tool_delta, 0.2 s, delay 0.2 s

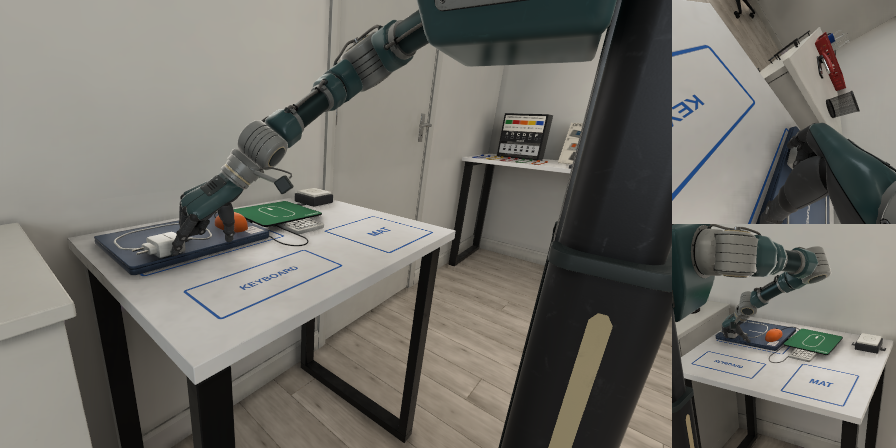R -244 242 601, -26 94 23, -67 0 -74, 66, tips 13 -10 123, 11 98 125, 6 44 74, -10 40 67, -22 39 60. Base. Camera 1027, 1 30 95, 100 -5 0

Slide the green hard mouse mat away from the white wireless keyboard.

R491500443500500500506t503498500i504508499m500500500r500500499l500500500
